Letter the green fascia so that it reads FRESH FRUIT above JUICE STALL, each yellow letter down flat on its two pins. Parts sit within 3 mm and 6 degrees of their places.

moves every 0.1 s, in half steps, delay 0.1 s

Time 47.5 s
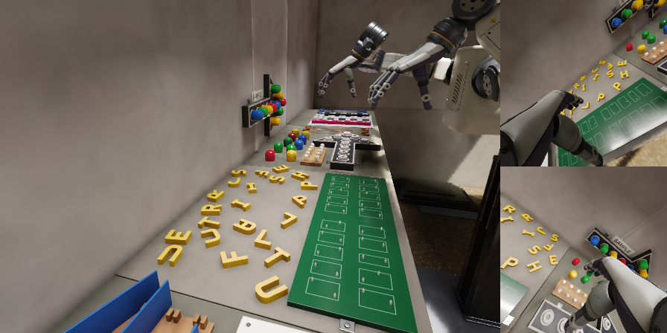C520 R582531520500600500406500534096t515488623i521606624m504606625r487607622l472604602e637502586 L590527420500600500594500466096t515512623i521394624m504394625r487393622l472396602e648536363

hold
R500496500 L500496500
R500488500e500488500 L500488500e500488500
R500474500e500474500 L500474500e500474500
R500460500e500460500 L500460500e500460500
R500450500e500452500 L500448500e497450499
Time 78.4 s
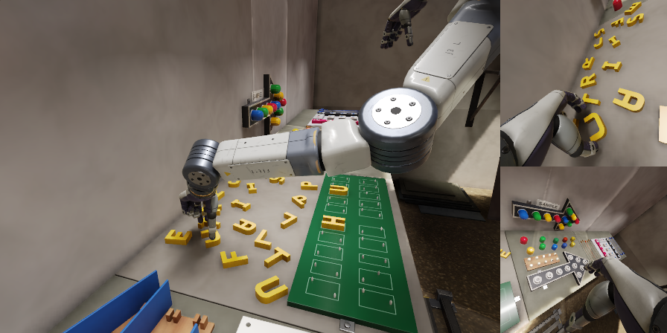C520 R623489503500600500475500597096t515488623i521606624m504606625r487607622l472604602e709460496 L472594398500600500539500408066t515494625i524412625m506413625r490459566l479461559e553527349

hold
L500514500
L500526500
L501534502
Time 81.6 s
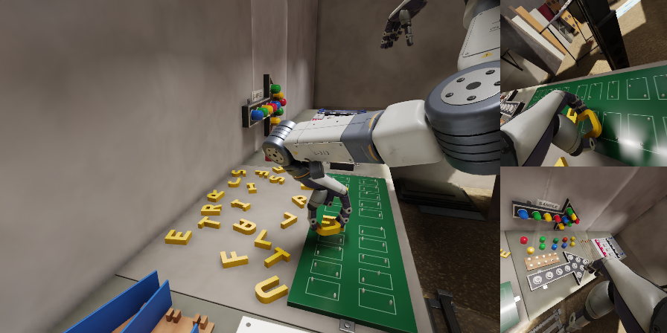C520 R623489503500600500475500597096t515488623i521606624m504606625r487607622l472604602e709460496 L551589389499600498400498491049t515486625i524422625m507422625r490458556l478459551e565517326

L604508489499570498500
L592512491501562497500
L569516493501548497500
L545520495499532498500
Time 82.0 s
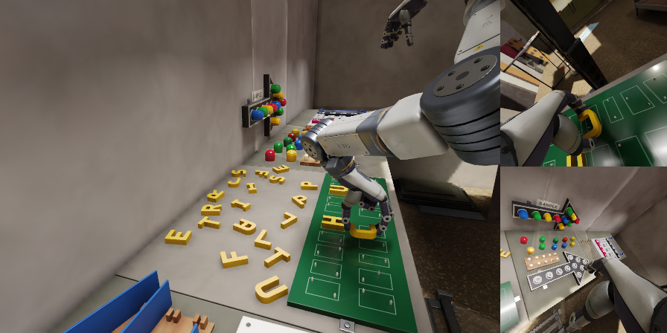C520 R623489503500600500475500597096t515488623i521606624m504606625r487607622l472604602e709460496 L566591387499600499403499526049t515486625i524422625m507422625r490458556l478459551e563514326

L524518498500518500500t501473495r500499500l500500499
hold
hold
hold
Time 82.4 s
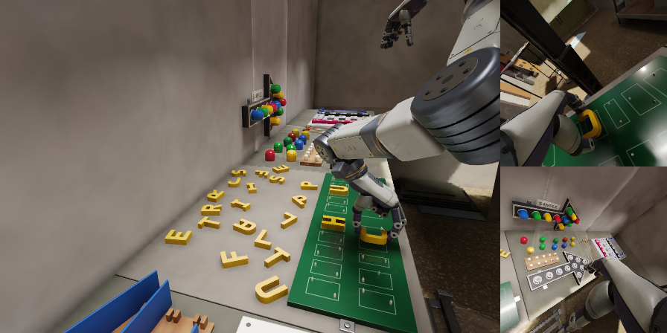C520 R623489503500600500475500597096t515488623i521606624m504606625r487607622l472604602e709460496 L569593387498600499406499534049t515487625i524422625m507422625r490457556l478459551e562515327

L502506499
L502512499
L502514499
L500512500502498499500
L501510502
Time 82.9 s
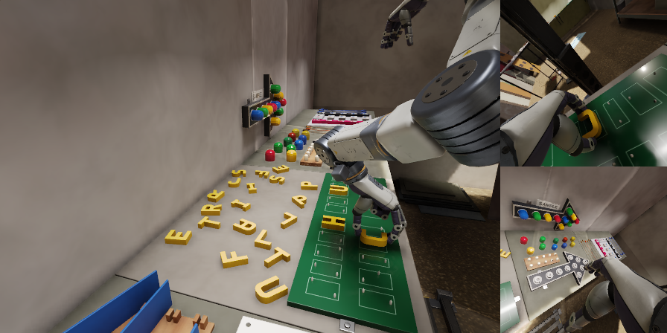C520 R623489503500600500475500597096t515488623i521606624m504606625r487607622l472604602e709460496 L569596386499600499406499533049t515487625i524422625m507422625r490457556l478459551e563516327

L501510502
L500512500
L500514500
L500516500
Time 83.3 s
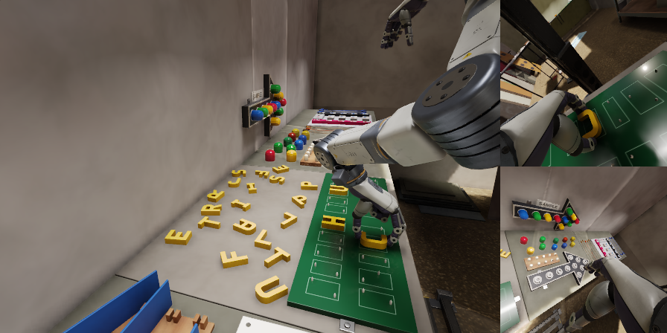C520 R623489503500600500475500597096t515488623i521606624m504606625r487607622l472604602e709460496 L569597387499600499406499533049t515487625i524422625m507422625r490457556l478459551e563517327

L500516500
hold
hold
hold
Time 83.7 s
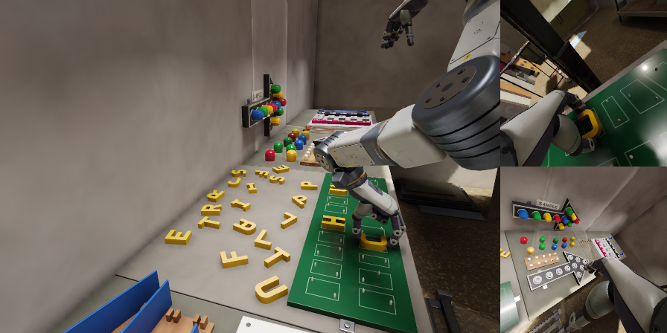C520 R623489503500600500475500597096t515488623i521606624m504606625r487607622l472604602e709460496 L570598387499600500406499533049t515487625i524422625m507422625r490457556l478459551e563517328

L500510500t501479497i499510499m499510498
L500506500t500493500i500503500m500504500
L500504500t500501500i500499500m500499500
Lt500503500i500497500m500497500
L500502500t500504500i500495500m500495500
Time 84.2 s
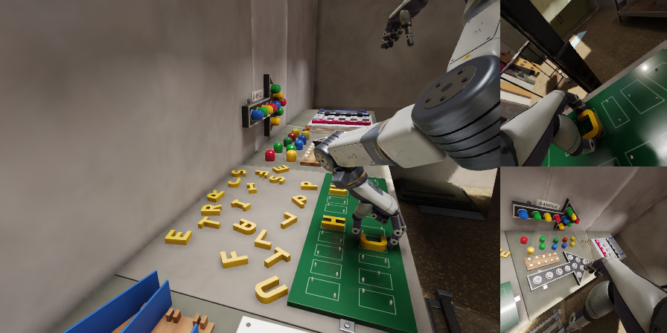C520 R623489503500600500475500597096t515488623i521606624m504606625r487607622l472604602e709460496 L570598387499600500406499533054t515490625i524420625m507420625r490457556l478459551e563517328

L500498500t500505500i500493500m500493500r500501502l501501503
L500490500t500503500i500493500m500493500r500502506l500501503
L497478499t500494499i500506500m499505500r500502510l501502509
L487464501t500488500i500512500m499511500
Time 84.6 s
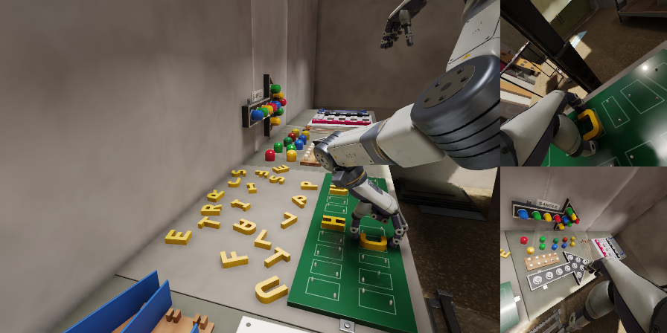C520 R623489503500600500475500597096t515488623i521606624m504606625r487607622l472604602e709460496 L569595387499600500406499533057t515490624i524418625m506418625r490460564l478461557e563516327

L470454503500502500500t500488500m500512500l501501505
L439462510t500489500i500512500m500512500r500500501
L411476514499504498500t500490500i500505500m500510500
L393492518500504500500t500491500i500506500m500505500
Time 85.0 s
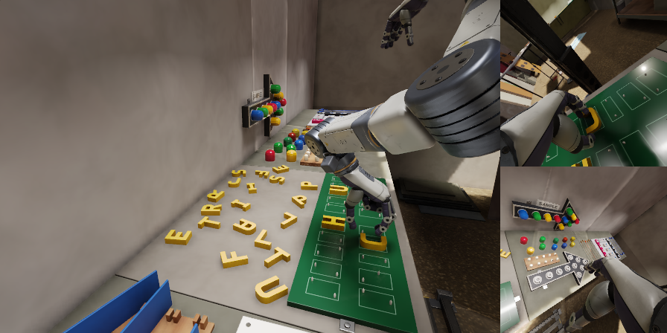C520 R623489503500600500475500597096t515488623i521606624m504606625r487607622l472604602e709460496 L560589388499600500406500534032t515477624i524431626m506431625r490460566l479461560e558512329

L388498518500504500500t500497500i500504500m500504500
L390502517500504500500i500501500m500501500
L390502517500504500500t500494498i499504499m500505499r500500499l500500499
L389504515500504500500t500499500i499501500m501500500r500501500l500499500
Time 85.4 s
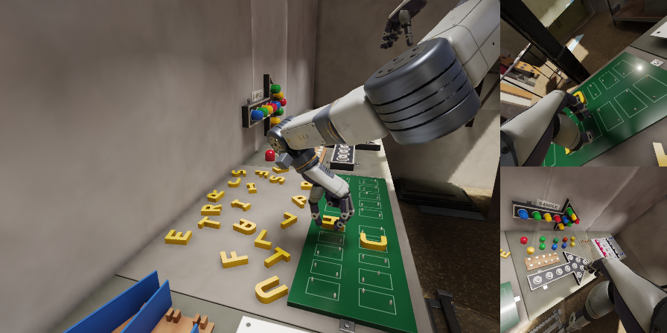C520 R623489503500600500475500597096t515488623i521606624m504606625r487607622l472604602e709460496 L538589392500600500407500537024t515473624i524433625m506435625r490460566l479461559e549511338

L389504515500504500500t501493498i499505499m500503499r500500499l500500499
L389506515500504500500t501488497i499507498m500505498r500500497l501500498
L393508515500504500500t500501500i500499500m500499500r500499500l500500501
L404510513501504502500t499505502m500497501r500500501l500500501
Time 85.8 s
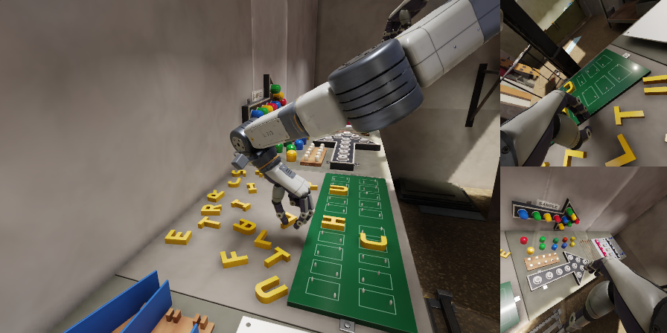C520 R623489503500600500475500597096t515488623i521606624m504606625r487607622l472604602e709460496 L515590395501600500408501539013t516466623i523438624m506437624r490460565l479461559e541510351

L419514512499504503500
L443516509
L466518505
L485512502
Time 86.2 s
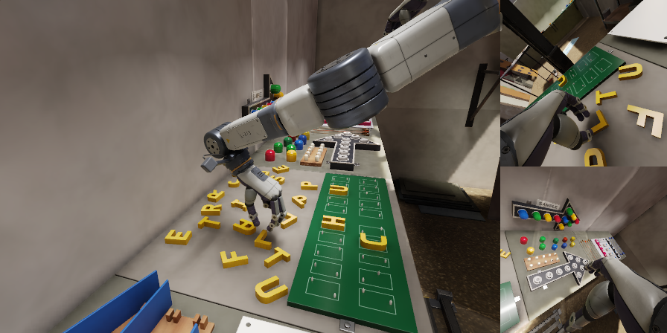C520 R623489503500600500475500597096t515488623i521606624m504606625r487607622l472604602e709460496 L505593397500600500408501540022t515472625i523435625m506435625r490460566l478461559e538513362

L496506500
hold
hold
hold
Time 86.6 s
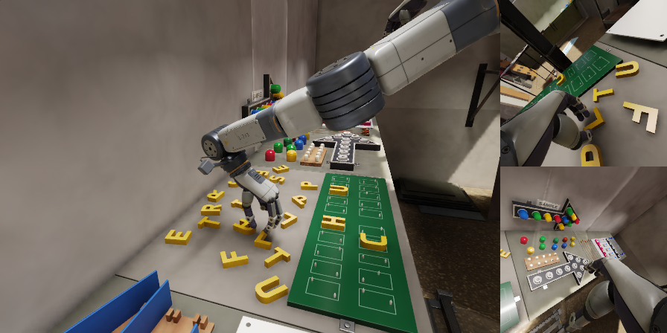C520 R623489503500600500475500597096t515488623i521606624m504606625r487607622l472604602e709460496 L505594397500600500409500540022t515472625i523435625m506435625r490460566l478461559e538513363

L498514501
L499526503502502499500
L501534502
L501530502t500493499i500504500m500504500
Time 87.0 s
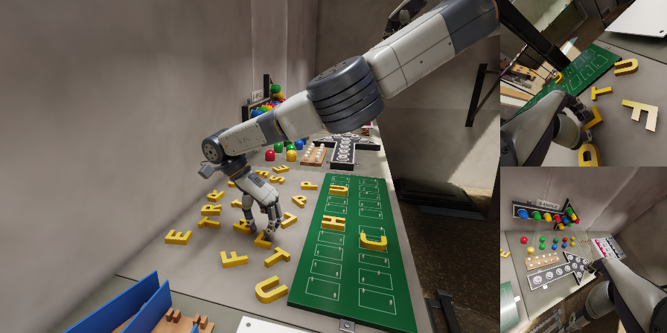C520 R623489503500600500475500597096t515488623i521606624m504606625r487607622l472604602e709460496 L505597397500600500409500541022t515472625i523435625m506435625r490460566l478461559e538516365

L500524500
L500514500t500494500i500504500m500505500
L500506500t500497500i500504500m500505500
Lt500497500i500504500m500504500
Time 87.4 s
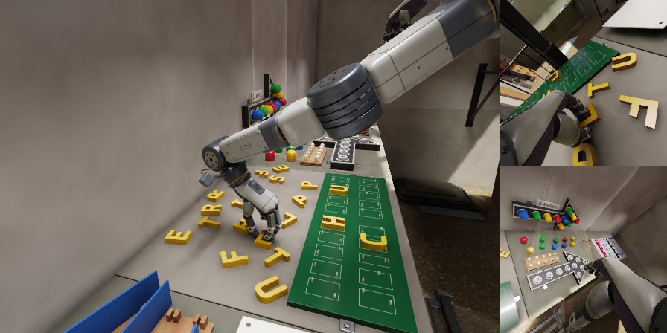C520 R623489503500600500475500597096t515488623i521606624m504606625r487607622l472604602e709460496 L505601397500600500409500541010t515465624i523440625m506441625r490460566l478461559e539518367

Lt500496500i500504500m500505500
Lt500501500i500505500m500499500
Lt501492497i500503499m500504498r500500499
L500496500t502482493i499507497m499508496r500500497l501500497
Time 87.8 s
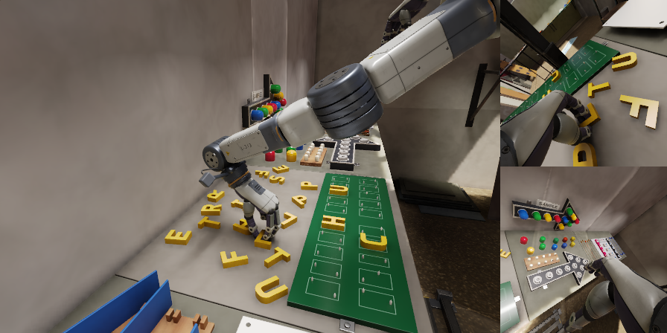C520 R623489503500600500475500597096t515488623i521606624m504606625r487607622l472604602e709460496 L505601397500600500409500541007t515464624i524442625m507442625r490460565l478461559e539518367

L500484500t503474489i498510495m499512494
L504466502500498500500t503476490r500500497
L512446509500494500500i498511495m499512494r500500497l501499497
L531442526500484500500i498511496
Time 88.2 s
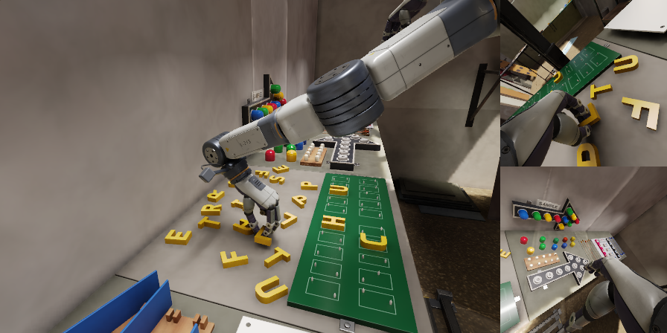C520 R623489503500600500475500597096t515488623i521606624m504606625r487607622l472604602e709460496 L506594399500600500408500539005t515463624i524442625m506442625r490460562l479460555e538514363

L558454545500472500500r500500497
L577472562500462500500r500499497l500500498
L585488569500458500500
L587496572499456498500r500499497l500500498
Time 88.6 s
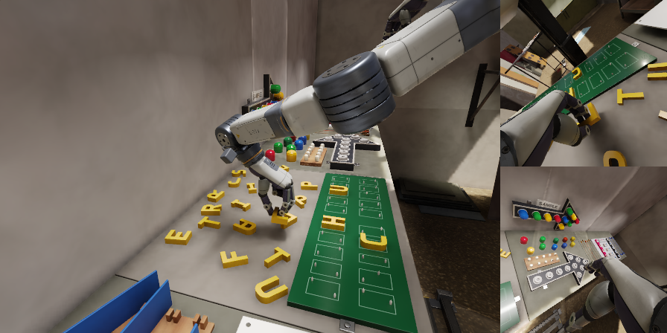C520 R623489503500600500475500597096t515488623i521606624m504606625r487607622l472604602e709460496 L520589410499600500401499516005t515462624i524442625m506442625r490459558l479460553e541515357

L589502571499454498500
L590502573502454499500
L589502571502456499500r500499499l500499499
L589500571502456499500
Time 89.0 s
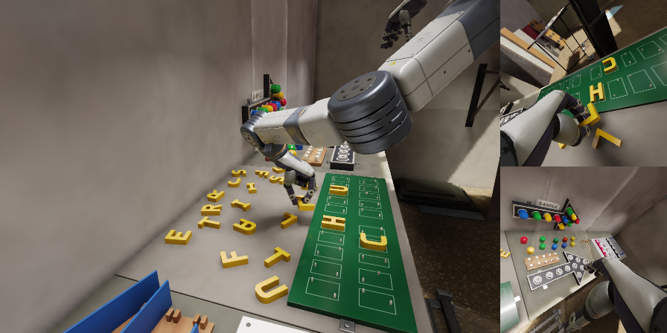C520 R623489503500600500475500597096t515488623i521606624m504606625r487607622l472604602e709460496 L535589422500600500401500490005t515462624i524442625m506442625r490459557l479460552e547522354

L589500571500456500500
L589500571500456500500r499499499l500499499
L587502572500456500500
L586502570502456499500
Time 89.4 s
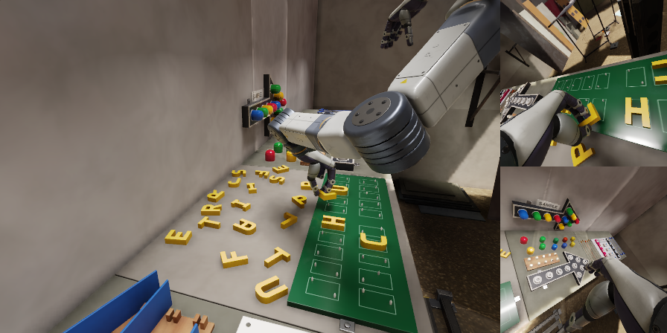C520 R623489503500600500475500597096t515488623i521606624m504606625r487607622l472604602e709460496 L554589437500600499409499459005t515462624i524442625m506442625r490458556l478458551e553530354

L587500572502456499500
L589500571502456499500
L589500571500456500500
L586500570500456500500
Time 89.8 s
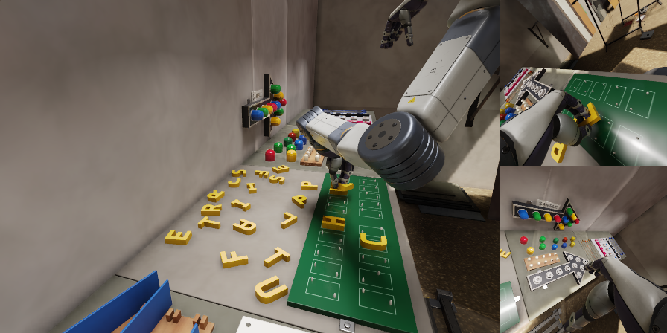C520 R623489503500600500475500597096t515488623i521606624m504606625r487607622l472604602e708460496 L572589450500600499425499434005t515462624i524442625m506442625r490458556l478458551e561538357

L587500572500456500500
L589502571502456499500e569554536
L589504571502456499500e581556541
L583508565500460500500e587552543
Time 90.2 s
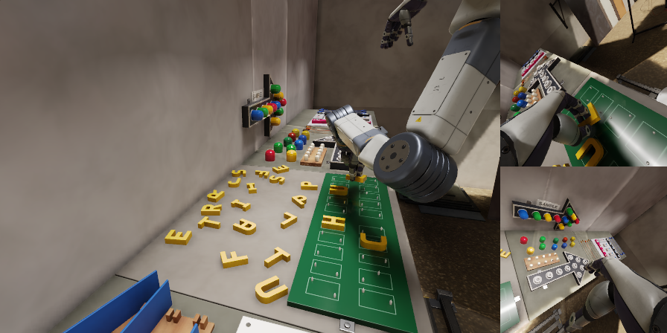C520 R623489503500600500475500597096t515488623i521606624m504606625r487607622l472604602e708460496 L589590464501600499446500416005t515462624i524442625m506442625r490458556l478458551e573548363

L572512558500464500500
L555518544500472500500
L535522529500482500500
L518518515501492502500
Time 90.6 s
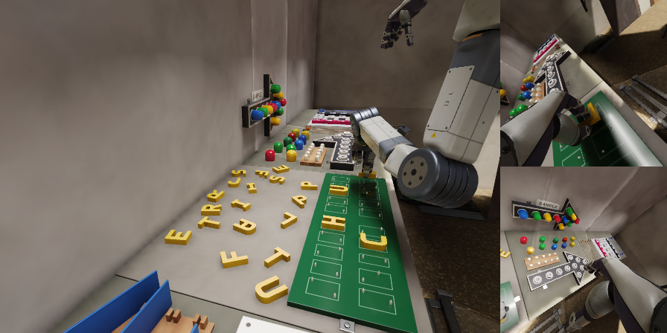C520 R623489503500600500475500597096t515488623i521606624m504606625r487607622l472604602e709460496 L598592471501600499460499408005t515462624i524442625m506442625r490458556l478458551e586555370

hold
Lt502478491i498512495r500499500
hold
hold
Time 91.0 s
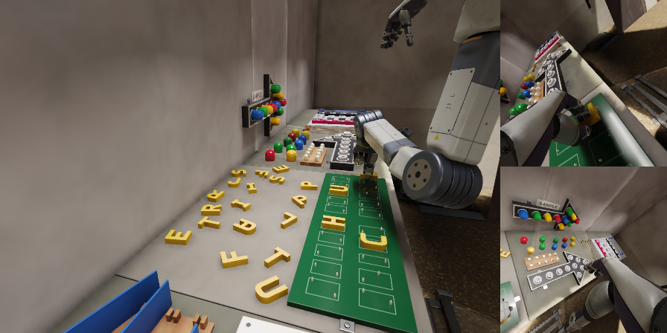C520 R623489503500600500475500597096t515488623i521606624m504606625r487607622l472604602e709460496 L599594472500600499462500408005t515463624i524442625m506442625r490457556l478458551e588555370

L501506497502498496500
L500510496504496495500
L500512496
L501512497
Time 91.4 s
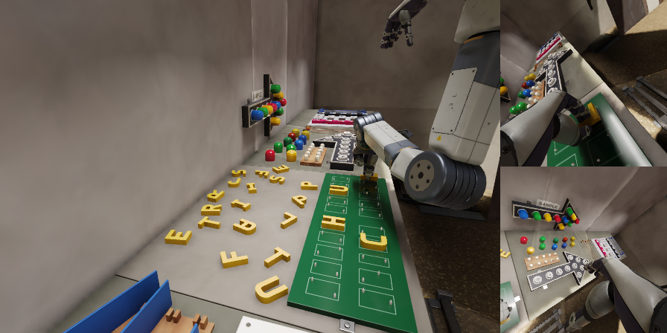C520 R623489503500600500475500597096t515488623i521606624m504606625r487607622l472604602e709460496 L599595471502600501463502407005t515463624i524443625m506442625r490457556l478458551e589555368

L502510499
L500512500
L500510500
L500512500
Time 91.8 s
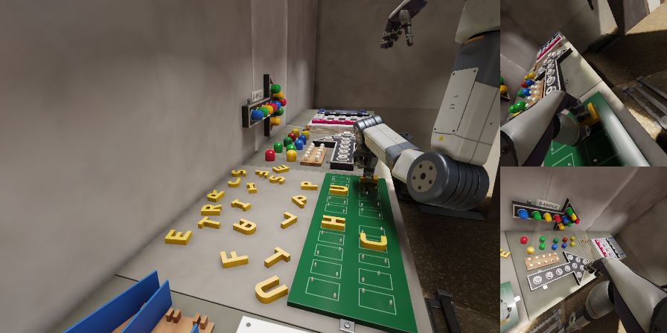C520 R623489503500600500475500597096t515488623i521606624m504606625r487607622l472604602e709460496 L599597471502600501463502407005t515463624i524443625m506442625r490457556l478458551e589555368

L500516500
L500518500
L500514500
hold
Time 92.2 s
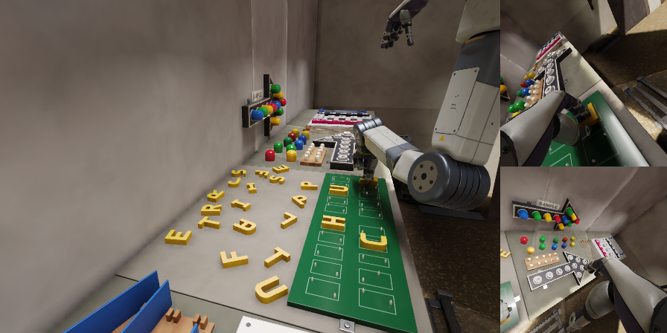C520 R623489502500600500475500597096t515488623i521606624m504606625r487607622l472604602e709460496 L599598471502600502463503407005t514463624i524443625m506442625r490457556l478458551e589555368

hold
hold
L500510500499500498500t501488496i499506498m500506498
L500508500t499500500i500500501m500501500
L500506500t500502500i500498500m500498500
